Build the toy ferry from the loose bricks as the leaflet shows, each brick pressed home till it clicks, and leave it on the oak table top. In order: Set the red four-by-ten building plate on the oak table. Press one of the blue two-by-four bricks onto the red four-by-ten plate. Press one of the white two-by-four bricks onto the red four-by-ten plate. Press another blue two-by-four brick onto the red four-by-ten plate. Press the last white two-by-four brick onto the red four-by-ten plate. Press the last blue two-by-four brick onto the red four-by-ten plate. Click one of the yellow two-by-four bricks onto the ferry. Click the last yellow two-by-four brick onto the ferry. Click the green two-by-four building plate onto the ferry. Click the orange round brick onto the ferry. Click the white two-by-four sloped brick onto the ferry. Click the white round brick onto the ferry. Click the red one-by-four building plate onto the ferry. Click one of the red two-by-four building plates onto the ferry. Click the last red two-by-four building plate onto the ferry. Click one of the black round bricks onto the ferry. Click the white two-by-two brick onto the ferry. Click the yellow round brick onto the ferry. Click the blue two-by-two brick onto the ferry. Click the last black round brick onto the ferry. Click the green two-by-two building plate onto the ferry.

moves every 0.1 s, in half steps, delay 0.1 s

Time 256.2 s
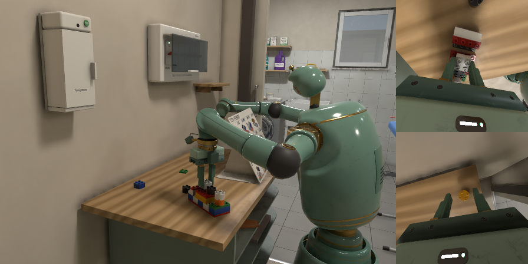C511 R518603690464591519547500588049e610555676 L510600498500600500584500554030e559561447

L502508500
L502508500
L502506500
L500506500
L500510500
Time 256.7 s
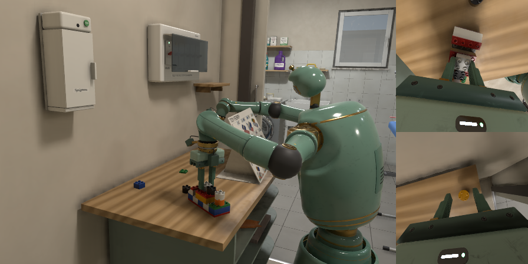C511 R519603690464591519547500588049e610555676 L510602498500600500584500554030e559562447

L500512498
L500512498
hold
hold
L500504500
L500500500500500500515
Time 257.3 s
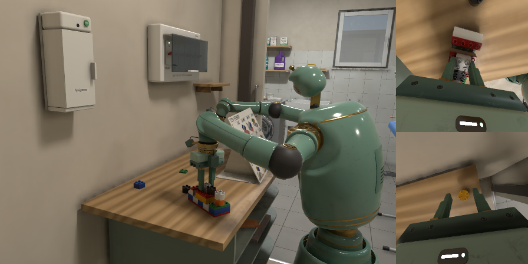C511 R519603690464591519547500588049e610555676 L510602498500600500584500554030e559562447

hold
hold
L502498500
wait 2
R504514499500502500500
R508532497
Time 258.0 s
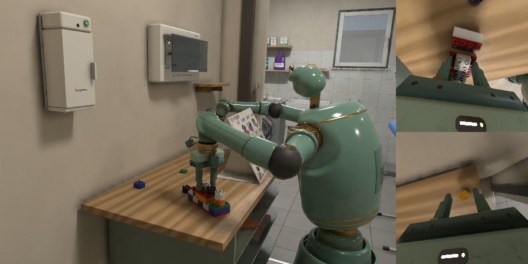C511 R518603690464591519547500588049e611556677 L510602498500600500584500554045e559562447

R508540497
R504538497
R502534500
R502532500
R500518500
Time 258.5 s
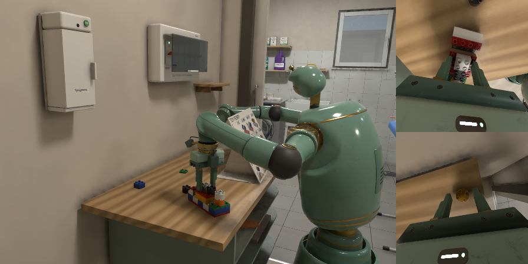C511 R520614690465591520548500588049e612561678 L510602498500600500584500554045e559562447

hold
hold
R502500500498502500460
R502500500498502500460
R502498500500500500460
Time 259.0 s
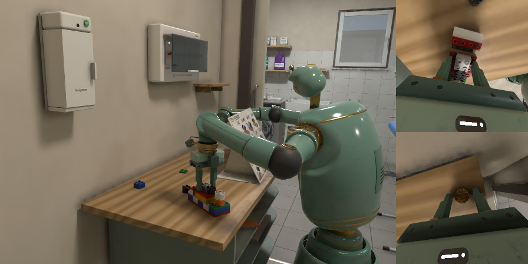C511 R519615690464591519549500587032e611562678 L510602498500600500584500554045e559562447

R502498500500500500490
R502498500500500500490
R500498500500500500490
R500498500
hold
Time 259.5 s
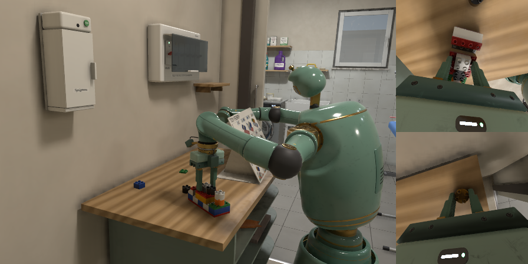C511 R519615690465591519548500587031e611562678 L510602498500600500584500554045e559562447

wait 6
R502500500
hold
hold
hold
R502478500 L502482500
R502458500500498500500 L502464502
R507450495500486502500 L502452514
